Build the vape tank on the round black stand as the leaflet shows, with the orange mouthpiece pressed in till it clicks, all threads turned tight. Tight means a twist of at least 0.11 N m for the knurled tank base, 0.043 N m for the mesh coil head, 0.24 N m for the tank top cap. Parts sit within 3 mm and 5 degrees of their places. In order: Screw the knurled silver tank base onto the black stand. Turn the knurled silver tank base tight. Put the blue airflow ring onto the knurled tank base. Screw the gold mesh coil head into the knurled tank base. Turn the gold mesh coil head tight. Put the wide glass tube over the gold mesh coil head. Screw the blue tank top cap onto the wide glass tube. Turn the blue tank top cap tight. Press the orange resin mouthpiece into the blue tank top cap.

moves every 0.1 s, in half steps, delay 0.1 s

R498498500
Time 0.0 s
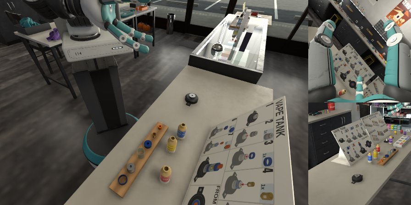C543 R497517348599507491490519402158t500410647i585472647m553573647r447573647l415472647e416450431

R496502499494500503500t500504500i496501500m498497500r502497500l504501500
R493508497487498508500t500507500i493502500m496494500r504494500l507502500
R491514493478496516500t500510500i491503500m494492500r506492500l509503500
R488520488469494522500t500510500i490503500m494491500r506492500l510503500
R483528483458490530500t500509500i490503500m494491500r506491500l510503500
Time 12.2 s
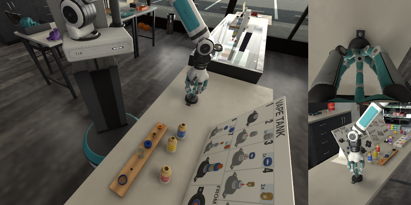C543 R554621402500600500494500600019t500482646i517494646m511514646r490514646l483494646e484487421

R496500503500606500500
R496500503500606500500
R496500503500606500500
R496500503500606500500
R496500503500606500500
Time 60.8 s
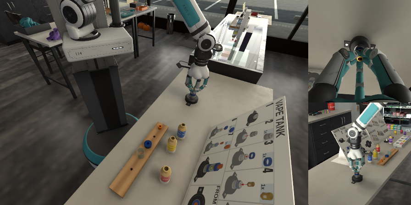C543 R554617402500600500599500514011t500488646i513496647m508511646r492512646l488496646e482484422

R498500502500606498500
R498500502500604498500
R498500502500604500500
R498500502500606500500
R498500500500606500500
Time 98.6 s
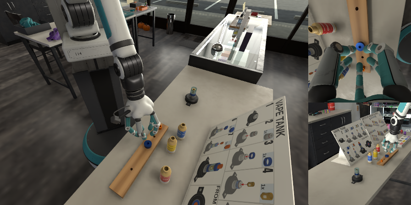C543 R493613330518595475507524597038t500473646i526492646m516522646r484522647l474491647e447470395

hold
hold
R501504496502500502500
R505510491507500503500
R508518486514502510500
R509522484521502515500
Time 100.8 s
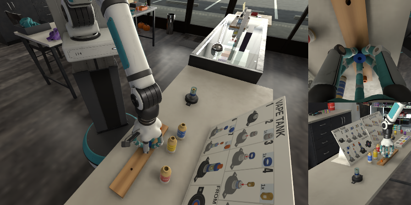C543 R496627326500600500508500600027t500480647i521493648m512517648r487518647l480494648e456488381

Rt500506495i489503493m493490493r508489493l511503493
Rt500512493i482505489m489485489r511484489l518505489
R498498500t500514492i480506488m488484488r512483488l520506488
R498490500t500513493m489485489r512485489l519506489
R498478500m489485490
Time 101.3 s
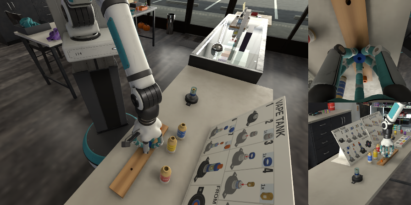C543 R496627326500600500508500600023t500480646i520494646m511516646r488516646l481494646e456488381

R498458502
R501442506498496498500
R510428521493488495500
R523424539486478492500
R539436558481470487500
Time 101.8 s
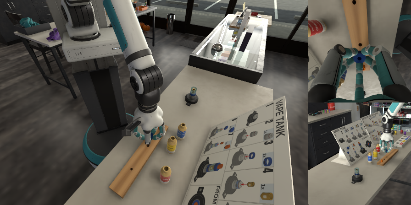C543 R498613329503600496502504600023t500480646i520494646m511516646r488516646l481494646e454480387

R551454572479466485500
R557472579479464485500
R559486583481464485500
R559494583486464488500
R559496583488464492500r512486490l519504489
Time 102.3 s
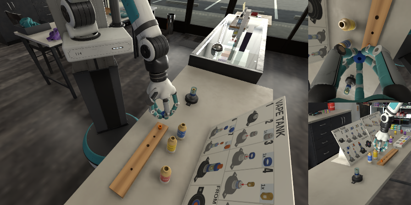C543 R514605349519596481472524593023t500480646i520494646m511516646r488516646l481494646e452467404

R559498583493462497500
R561498583498462500500
R561498581501464506500
R561498581504464513500
R563498582507464519500
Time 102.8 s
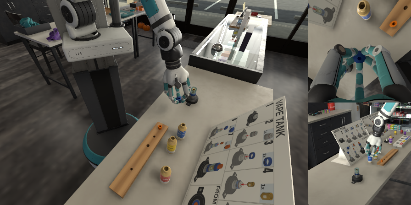C543 R531604371524596485441526577023t500480646i520494646m511516646r488516646l481494646e458466413

R563498582510464523500
R563498580510464525500
R560500577510466523500
R553502570507472519500
R543506559504480513500
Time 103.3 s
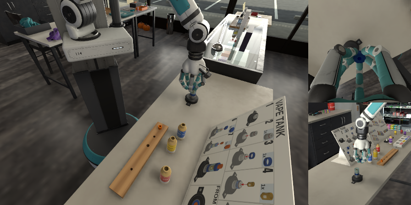C543 R548605393505600498416505554023t500480646i520494646m511516646r488516646l481494646e471474419

R532512543503490506500
R519518529502496502500
R509516515
R501512504
R498506500
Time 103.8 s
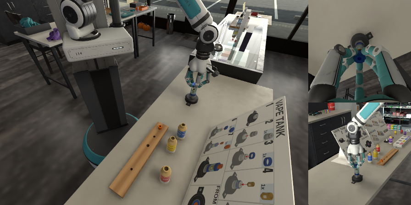C543 R555609402500600500412500548023t500480646i520494646m511516646r488516646l481494646e479480423

hold
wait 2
R496500501
R496502501
R496502501
R498502500i480505488m490486491
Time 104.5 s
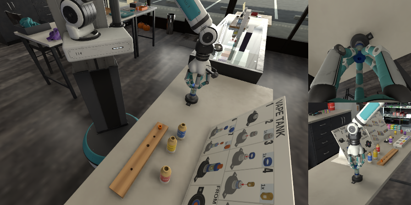C543 R554611402500600500412500548023t500480646i520494646m511516646r488516646l481494646e479481422

R496504501
R496504501500504500500
R498500500500522500500
R498498500500546500500
R498500500500574500500
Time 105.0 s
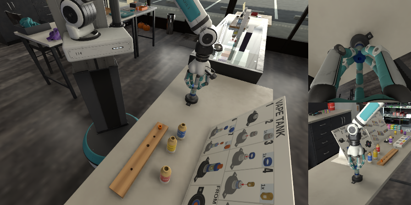C543 R554612402500600500418500558023t500480646i519493646m512516646r488516646l481494646e480482422

R498500500500596500500i480506488l520503489
R496498501500604500500
R496498501500606500500
R498500500500606500500
R498500500500604500500
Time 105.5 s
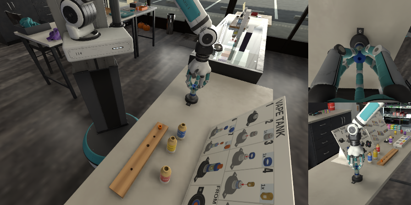C543 R554612402500600500495500600023t500480646i520493646m512516646r489516646l481494646e480482422

R496498503500604500500
R498498502500606500500
R498500500500606500500
R498500500500604500500
R498498500500604500500m488487491l520502489
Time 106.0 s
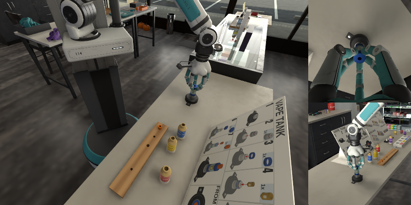C543 R554612402500600500581500559023t500480646i520493646m512516646r489516646l481494646e480482422

R498498502500606500500
R498500502500606500500
R496498501500606500500
R496498501500606500500
R498500500500604500500
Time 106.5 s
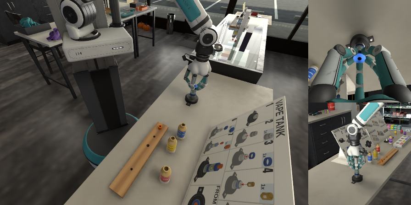C543 R554612402500600500594500465023t500480646i520493646m511516646r488516646l481494646e480482422

R498498500500604500500
R498498500500606500500
R498500500500606498500
R498498502500604498500
R498498500500604500500
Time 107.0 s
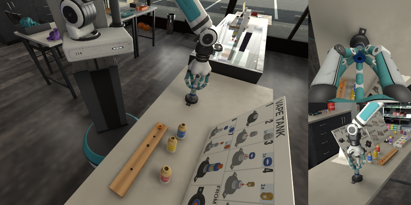C543 R554612402500600500523500403023t500480646i519493646m511516646r488516646l481493646e480482422

R498498500500606500500
R498498500500606500500
R498498500500604500500
R498498500500604500500
R498498500500606500500
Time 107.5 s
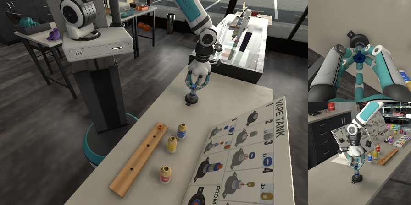C543 R554612402500600501431500427023t500480646i519493646m511516646r488516646l481493646e480482422

R498498500500606500500i480506488m490486491r512487491l520503489
R498498502498592500500
R498498502498572500500
R498498500500546498500
hold
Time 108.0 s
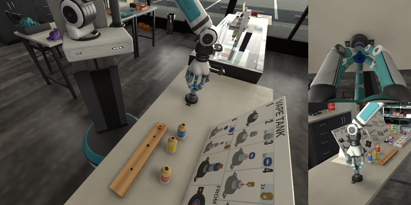C543 R554612402500600500400500501023t500480646i520493646m512516646r488516646l481494646e480482422

hold
Rt500511494i481506489m491487492r511488492l518503490
R498498500500498500500t500505498i491503496m496494497r505494497l508501496
Rt500499500i500500501m500500501r500499500l500500501
R498498500500498500500i501500500m500501500r500501500l499500500
R498500500500496500500t500499500
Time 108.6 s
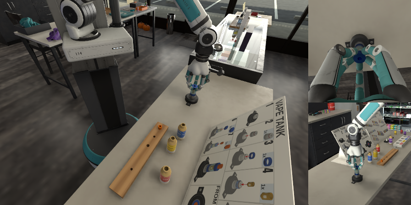C543 R554612402500600500400500504026t500479646i521493647m512517647r487517647l479494647e480482422

R498500500500490500500i501500499m501500499r500501499l500499499
R496500501500464500500t500498499i502499499m502501499r499501499l499499499
R496500503500436500500t500495499i505498499m504504499r497504499l495498499
R496498503500416500500t500493500i504498500m504505500r497505500l494498500
R498496500500402498500t500496501r498504500l496499500
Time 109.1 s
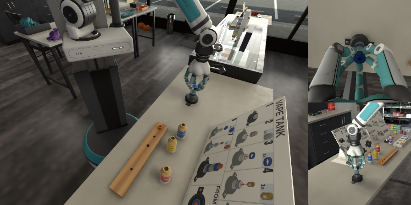C543 R554612402500600500405500470033t500476645i524492646m514519646r485520646l477492646e480482422

R498496500500396498500m501502501
R496498501500396500500
R496498503500394500500
R498498500500394500500
R498496500500396500500
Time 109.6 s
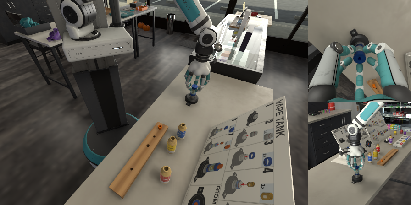C543 R554612402500600500472500404039t500473646i526492646m516523647r484523646l474492646e480482422

R496498501500396500500
R496498503500394500500
R498498502500394500500
R498496500500396500500
R496498501500396500500
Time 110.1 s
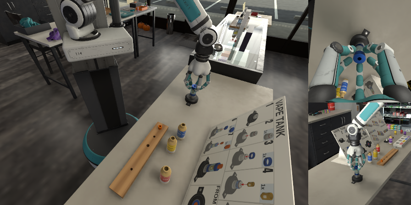C543 R554612402500600500565500424039t500473646i526492646m516523647r484523646l474492646e480482422

R496498501500394500500
R498498500500394500500
R498498500500396500500
R498498502500396500500
R496496503500394500500
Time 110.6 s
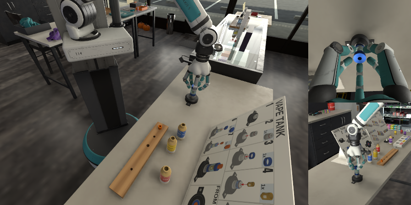C543 R554612401500600500599500512039t500473646i526492646m516523647r484523646l474492646e480482422

R496496501500394500500
R496498501500396500500
R498498500500396500500
R498498502500396498500
R498498502500400498500
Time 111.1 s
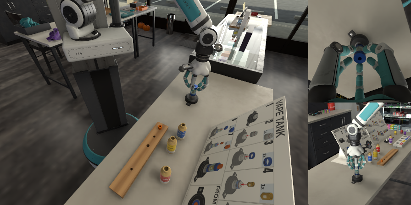C543 R554612402500600500545500589039t500473646i526492646m516523647r484523646l474492646e480482422

R496496501500410500500
R498496500500444500500
hold
hold
hold
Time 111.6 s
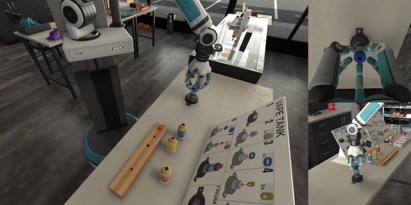C543 R555612402500600500494500600039t500473646i526492646m516523647r484523646l474492646e480482422

Rt500503500i497501500m498497500r501498500l502501500
R496498501500502500500t500506500i494502500m496494500r503495500l505502500
R496498501500504500500t500509500i491503500m494492500r505492500l509503500
R496498501500506500500t500505500i496502500m497496500r506492500l509503500
R498498502500510500500t500504500i500501500m498497500r503496500l504501500
R498498502500520500500t500503498i495502497m497495497r502497498l503501498
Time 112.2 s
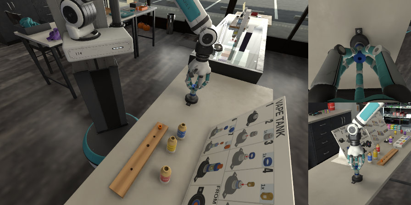C543 R554611402500600500497500600027t500479647i521493647m513518648r487518647l480494647e480482422

R496500501500546500500t500508496i487504493m492489493r506492494l509503494
R496500501500572500500t500512493i481507489m488485489r509487490l515504490
R498498500500590500500t500513493i481507489m488484489r510486490l517504490
R498498500500600500500t500513493i481508489m488484489r511485490l518504490
R498496502498604500500
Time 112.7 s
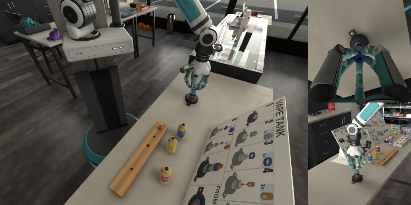C543 R554612402500600500554500584024t500480646i519493646m512516646r488516646l481495645e480482422

R498496502498606500500
R498498500500606498500
R498498500500604498500
R498496500500604500500
R498496500500606500500
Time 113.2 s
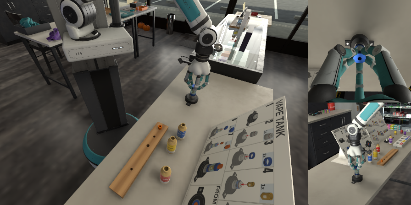C543 R554612402500600500600500502024t500480646i519493646m512516646r488516646l481494645e480482422

R498498500500606500500i482509489r511486490l518503490
R498496500500606500500
R498496500500606500500
R498498500500604500500
R496498501498604500500
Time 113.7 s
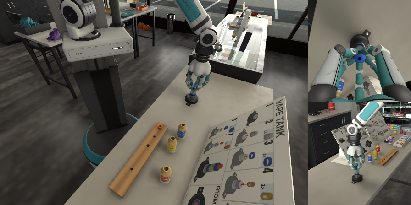C543 R554612402500600501556501417024t500480646i519493646m511516646r488516646l481494646e480482422

R496496501498606500500
R498496502500606500500
R498498500500606500500
R496498501500604500500
R496496501500604498500
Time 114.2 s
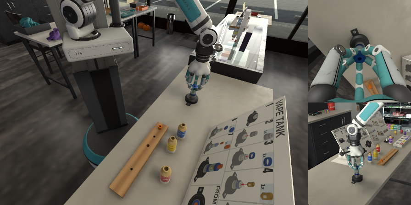C543 R554612402499600500462500408024t500480646i519493646m511516646r487516646l481494646e480482422

R498498500500606500500
R498498502500606500500
R498496502500602500500
R498496500500590500500
R498498500500574500500m490484490r512487490l518502490
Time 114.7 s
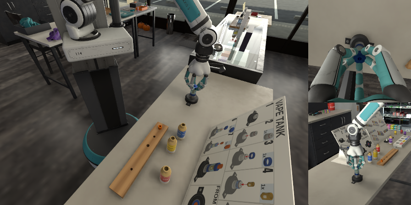C543 R554612402500600500402500479024t500480646i519493646m511516646r487516646l481494646e480482422

R498498500500542500500
R496496503500514500500
hold
hold
hold
R498498500
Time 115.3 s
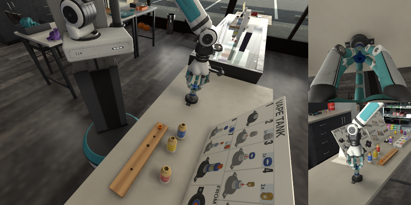C543 R554612402500600500400500505024t500480646i519493646m512516646r488516646l481494645e480482422

Rt500507497i490505496m495492496r506493496l509501496
Rt500499500i499500500m500499500r500499500l501500500
R498498500500498500500i501500500m500501500r500501500l499500500
Rr500501500
R498498502500498498500t500500499i501500499m501500499r500500499l500500499
R496498503500496498500t500499499m501500499r500500499l499499499
R496498501500478500500t500495500i504498500m503503500r498503499l496498500
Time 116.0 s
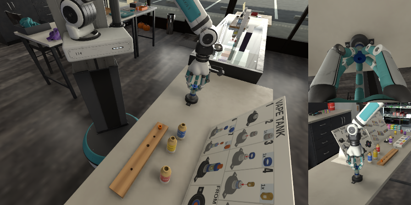C543 R555612402500600500400500504028t500479646i521493647m512518647r486518647l479494646e480482422

R498498500500450500500t500494501i505498500m504505500r497505500l495498501
R498498500500426500500
R496498501500408500500i502500500m502502500
R496496501500398500500
R496496501500396500500
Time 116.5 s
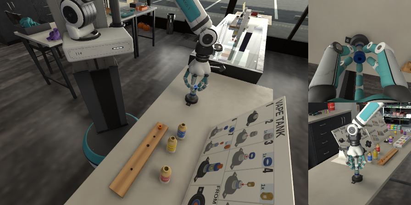C543 R554612402500600500412500453039t500473647i526491646m516522646r483522646l475492646e480482422

R498498502500396500500r501500500
R498498502500394500500
R498498500500394500500
R496498501500396500500
R496498501500396500500
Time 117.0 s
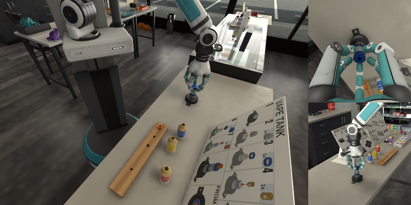C543 R554612402500600500490500400039t500472647i526491646m517522646r484523646l474492647e480482422

R496498501500394500500
R498498500500394500500
R498498502500396500500
R498498502500396500500
R496498501500394500500
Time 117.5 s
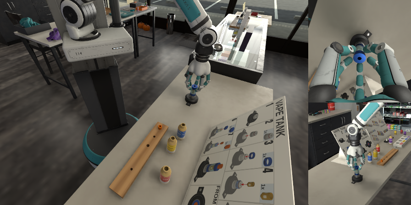C543 R554612402500600500578500437039t500472647i526491646m517522646r484523646l474492647e480482422

R496496501500394500500
R498496500500396500500
R498498502500396500500
R496498503500396500500
R496498501500394500500
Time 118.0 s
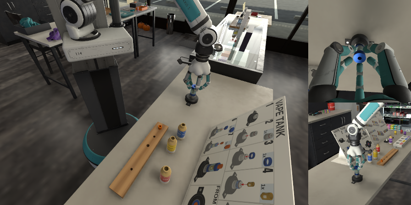C543 R554612402500600500595500530039t500472647i526491646m517522646r484523646l474492647e480482422

R498498500500394500500
R498498500500396500500
R498498500500398500500
R496498501500402500500
R496498503500426498500
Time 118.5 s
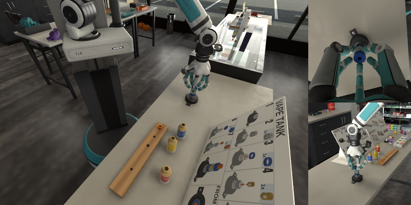C543 R554612402500600500528500596039t500472647i526491646m517522646r484523646l474492647e480482422

R496496503500464498500
hold
R498498500
hold
Rt500504500i497501500m498498500r501498500l503501500
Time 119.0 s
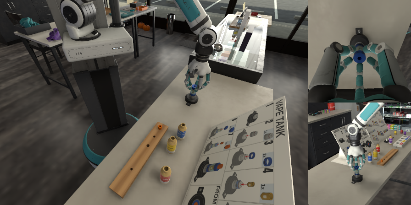C543 R554612402500600500494500600039t500472647i526491646m517522646r484523646l474492647e480482422

Rt500507500i494502500m496495500r503495500l506502500
R496496501500502500500t500510500i491503500m494493500r505492500l510503500
R496496501500504500500t500505500i496502500m494492500r506492500l505502500
R498498500500508500500t500500499i495502500m497496500r503496500l505502500
R498500502500514500500t500505497i495502497m498497497r503496497l505502497
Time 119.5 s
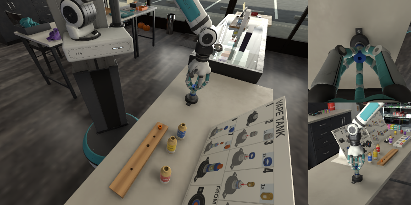C543 R554612402500600500496500600027t500479648i521493647m512517648r487518648l480494648e480482422

R496500501500532500500t500511495i488504493m493491493r506491493l513504493
R496500501500560500500t500516493i481507489m488486489r510485489l519506488
R496498503498582500500t500515493i481507489m488485489r511483489l520505488
R498498502498596500500m488485489
R498498502500602500500i482507489l520503489
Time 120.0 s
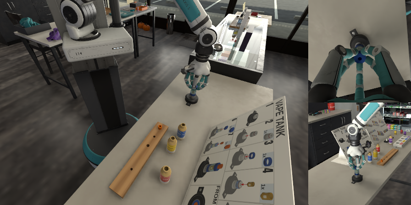C543 R554612401500600499546501589024t500481646i519493646m512516646r488517646l481495646e480482422

R498498502500606500500i482508489
R498498502500606500500
R498498502500606498500
R498498500500606498500
R498498500500604500500
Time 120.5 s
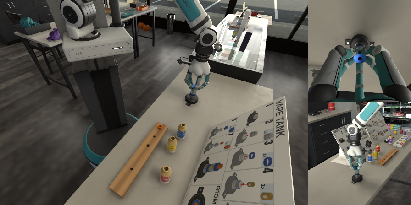C543 R554612402500600499599500511024t500481647i519493646m512516646r487516646l481495646e480482422

R498498500500604500500
R498498500500606498500
R498498500500606498500
R498498500500606498500i483509489m488486490r512485489l520503488
R498498500500604500500
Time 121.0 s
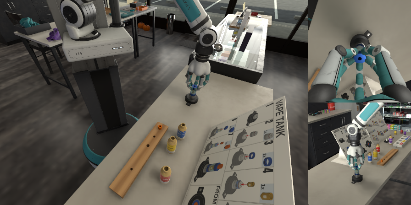C543 R554612402499600500564500423024t500481647i519493646m512516646r487516646l481495646e480482422

R498498500500604500500
R498498500500606498500
R498498500500606498500
R498498500500606500500
R498498500500604500500m488486490l520502489
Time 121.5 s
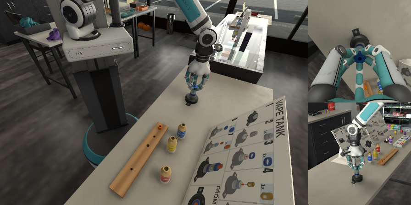C543 R554612402500600500471500404024t500481646i519494646m512516646r487517646l481494646e480482422

R496498501500604500500
R496498501500606500500
R496498501498606500500
R496498501498596500500
R496498501500582500500
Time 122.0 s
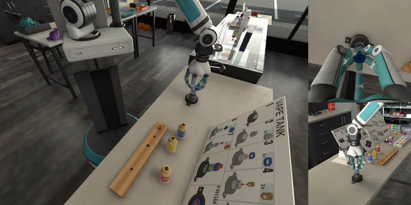C543 R554612402500600500404500471024t500481646i519494646m512516646r487516646l482494646e480482422

R496498501500558500500
R496498501500526500500
R496498501500506500500r513486489
hold
hold
Rt500507497i491504495m494493496r507492495l510501495
